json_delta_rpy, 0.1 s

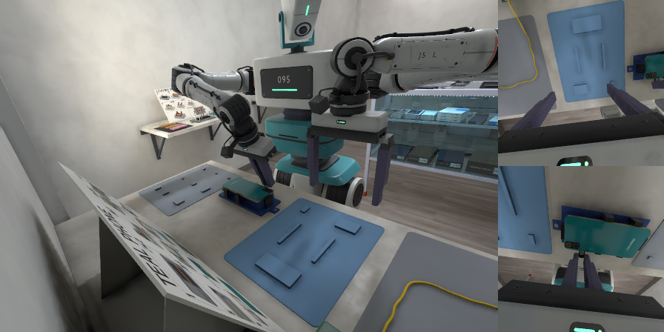R 313 47 50, -38 0 -93, -1 -100 0, 13. L 352 299 123, 0 0 -100, -1 -100 0, 128. Base. Camera 798 489 393, -63 -67 -40, -70 71 -10

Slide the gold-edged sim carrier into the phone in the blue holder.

{"right": {"position": {"x": 0.7, "y": 0.0, "z": 0.1}, "grip": 0.06}}
